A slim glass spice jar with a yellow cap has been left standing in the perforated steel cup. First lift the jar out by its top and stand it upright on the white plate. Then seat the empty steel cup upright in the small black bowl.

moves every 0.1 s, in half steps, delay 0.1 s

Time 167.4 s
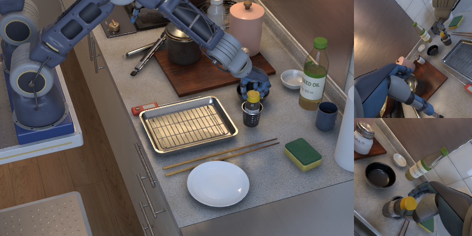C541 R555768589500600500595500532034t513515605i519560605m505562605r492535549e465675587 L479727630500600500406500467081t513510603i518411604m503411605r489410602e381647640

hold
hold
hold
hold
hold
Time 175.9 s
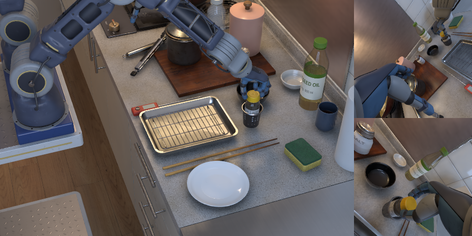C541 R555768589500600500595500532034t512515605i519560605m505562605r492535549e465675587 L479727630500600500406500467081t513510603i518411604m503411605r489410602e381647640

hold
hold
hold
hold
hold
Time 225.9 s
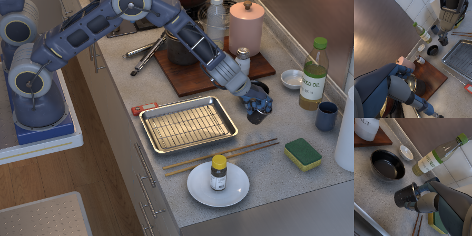C541 R555784589500600500595500532021t513536605i520551606m506588606r492534556e472682581 L479727630500600500406500467081t513510603i518411604m503411605r489410602e381647640

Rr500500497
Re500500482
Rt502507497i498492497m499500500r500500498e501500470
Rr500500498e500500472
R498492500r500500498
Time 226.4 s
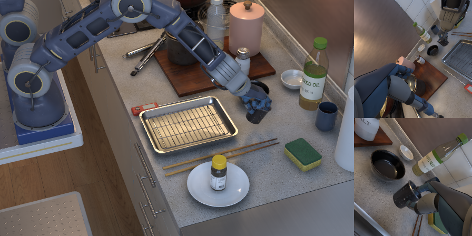C541 R555784589500600500595500532013t512540602i520549605m506581606r492534552e472682578 L479727630500600500406500467081t513510603i518411604m503411605r489410602e381647640

R498484500r500500498e496494496
R498472500500498496500
R498464498497496490500t502506498i499491497r500501498
R497456506497494486500
R495446514497494482500
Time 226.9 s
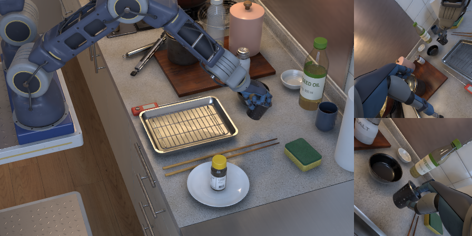C541 R556779589503600499594497534013t512539602i520549605m505581606r492534549e469679574 L479727630500600500406500467081t513510603i518411604m503411605r489410602e381647640

R493458535496492480500t502507497r500501498
R493480559496492480500
R494496571496492480500
R492502573496490478500
R494504567496490478500
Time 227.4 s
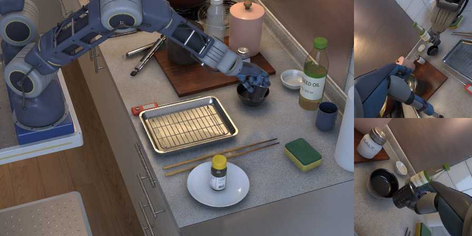C541 R555771601521598496590482541013t512539603i520549605m505581606r492536547e467679560 L479727630500600500406500467081t513510603i518411604m503411605r489410602e381647640

R495504557496492480500
R494506543498492482500e521536484
R495504531499494484500e516534481
R495500516499496490500
R497498506t503506498i498491497m500500499
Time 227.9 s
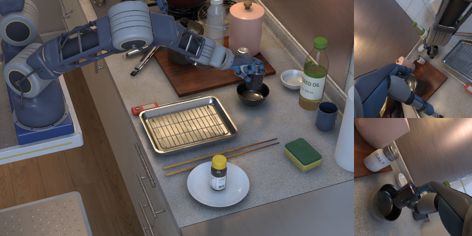C541 R555773615539592495582468548013t512539602i520549605m505581606r492536547e472689554 L479727630500600500406500467081t513510603i518411604m503411605r489410602e381647640

R498498502500500498500
hold
Rt502508498i498491497
R498504498502498500500
R499516494508498499500
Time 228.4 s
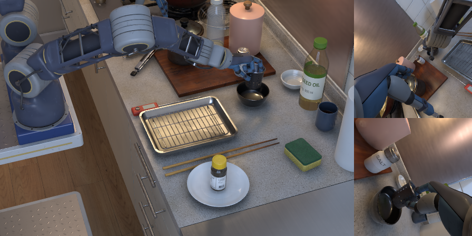C541 R555773616541591495581466549014t513538603i520548605m506581605r492536547e473690554 L479727630500600500406500467081t513510603i518411604m503411605r489410602e381647640

R501528492512500497500t503510497i498490497m500499500
R501538492514502497500
R500540496516500497500t503510496i498488496m499498500
R500536496514500497500t503511496
R498526498510500499500
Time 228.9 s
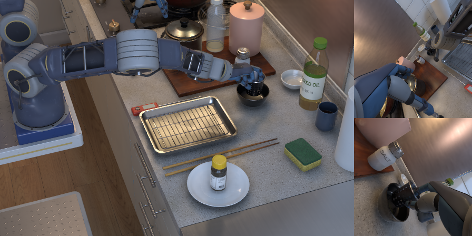C541 R555781615543590505580460545013t513539604i520548606m506580605r492536547e476702545 L479727630500600500406500467081t513510603i518411604m503411605r489410602e381647640

R498516500
R498510500
R498510500i497488496
R498506500t501506498i498494498e504514496
Rt500499500i500500499m500501500
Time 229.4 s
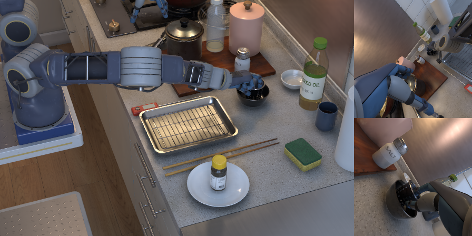C541 R555787615543590509580458543012t513539604i521548606m506578605r492536547e478709542 L479727630500600500406500467081t513510603i518411604m503411605r489410602e381647640

Ri500500499
Ri500499500
hold
hold
Rt501500500i499499499m500501500
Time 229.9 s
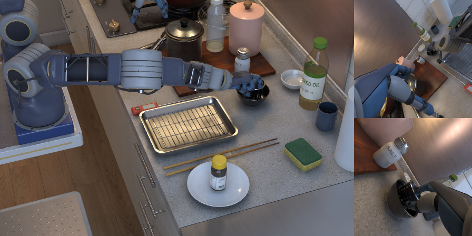C541 R555787615543590509580458543014t512537604i521549607m506579605r492536547e478710541 L479727630500600500406500467081t513510603i518411604m503411605r489410602e381647640

Rt500481500i499515498m500511500r500499503
Rt501475499i499515498m499512500r500499504
Rt500480499m499508500r500500505
Rt500488499i499503500m499500500r500499505
Rt500493500m500498500r500500502
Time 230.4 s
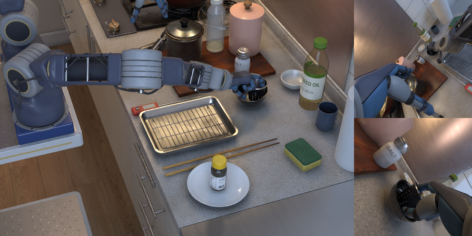C541 R555787615543590509580458543043t513520604i520562605m505589605r492535550e478710541 L479727630500600500406500467081t513510603i518411604m503411605r489410602e381647640

Ri500498501m500498500r500500503
Rt500494501r500500503
Rm500499500r500499504
Rr500499503
Rr500499502
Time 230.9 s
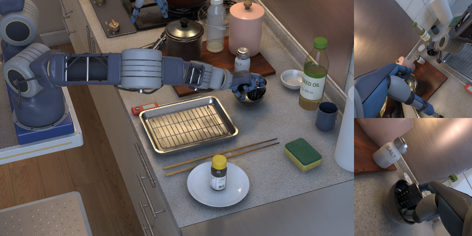C541 R555787615543590509580458543045t512517604i520561606m505587605r492534555e478710541 L479727630500600500406500467081t513510603i518411604m503411605r489410602e381647640

hold
Rr500500501
hold
Rt501496501
Rt501497501
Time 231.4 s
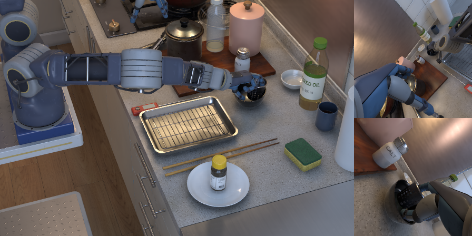C541 R555787615543590509580458543045t512516604i520561606m505586605r492533557e478710541 L479727630500600500406500467081t513510603i518411604m503411605r489410602e381647640

hold
Rr500500499
Rt500498500m500497500
Rm500496500
Rt500499500m500496500r500501499
